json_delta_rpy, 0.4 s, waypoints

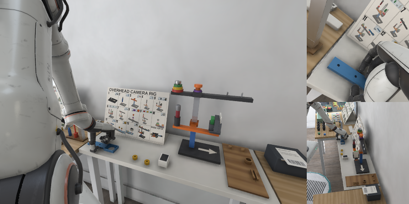R 386 432 -2, 1 0 -100, 94 33 1, 23, tips 24 35 155, 24 97 156, 9 62 105, -14 57 94, -30 56 84. Camera 74 -211 481, 72 62 -31, 65 -76 1

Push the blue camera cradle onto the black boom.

{"arm": {"position": {"x": -0.7, "y": -0.4, "z": -1.5}, "rotation": {"roll": -0.1, "pitch": 0.1, "yaw": 0.0}, "grip": 0.11, "thumb": {"thumb_x": 0.0, "thumb_y": 5.0, "thumb_z": 0.0}, "index": {"index_x": 0.1, "index_y": -6.5, "index_z": 0.3}, "middle": {"middle_x": -0.3, "middle_y": -0.2, "middle_z": 0.4}, "ring": {"ring_x": 0.0, "ring_y": 0.0, "ring_z": -0.4}, "little": {"little_x": 0.5, "little_y": 0.1, "little_z": -0.7}}}
